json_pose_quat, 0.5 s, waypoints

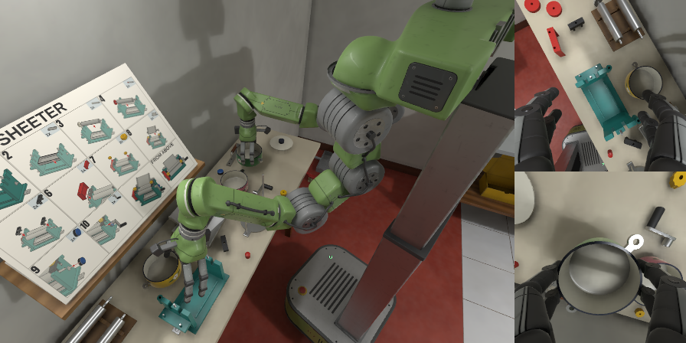R 549 69 895, 1 0 -100, -65 76 -1, 100, tips 19 -59 148, 18 57 147, -18 57 147, -18 -59 146. L 251 590 1001, 7 33 -94, 98 -22 0, 121, tips 18 69 147, 18 -69 147, -18 -69 147, -18 69 147. Base. Camera -122 684 1679, 51 -50 -70, -72 -70 -2
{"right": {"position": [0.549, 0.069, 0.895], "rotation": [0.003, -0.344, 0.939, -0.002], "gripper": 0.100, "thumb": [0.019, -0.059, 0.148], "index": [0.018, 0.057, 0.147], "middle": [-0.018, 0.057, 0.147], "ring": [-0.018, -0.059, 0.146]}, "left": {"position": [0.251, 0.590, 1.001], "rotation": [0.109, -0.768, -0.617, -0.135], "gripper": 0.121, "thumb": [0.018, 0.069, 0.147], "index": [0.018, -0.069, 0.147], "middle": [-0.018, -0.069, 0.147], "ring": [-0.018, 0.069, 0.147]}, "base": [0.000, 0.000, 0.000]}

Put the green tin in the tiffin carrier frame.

{"right": {"position": [0.491, 0.213, 0.963], "rotation": [0.000, -0.066, 0.998, -0.003], "gripper": 0.085, "thumb": [0.018, -0.047, 0.149], "index": [0.018, 0.033, 0.147], "middle": [-0.018, 0.033, 0.147], "ring": [-0.018, -0.033, 0.147]}}
